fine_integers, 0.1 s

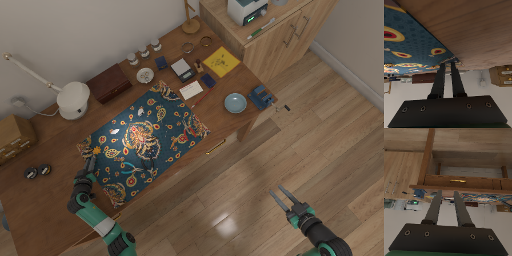R 509 -63 856, 49 59 -64, -78 63 0, 29. L 341 753 765, 61 53 -58, -66 75 0, 13. Base. Camera 408 157 1697, 25 20 -95, 36 -93 -10
50928,-6332,85579,-9934,20847,4613,2900,34085,75315,76534,-7791,20835,3998,1296,0,0,0

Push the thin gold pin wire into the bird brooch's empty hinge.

50921,-6350,85576,-9935,20848,4612,2900,34077,75298,76292,-7801,20852,3988,1298,7,-4,0
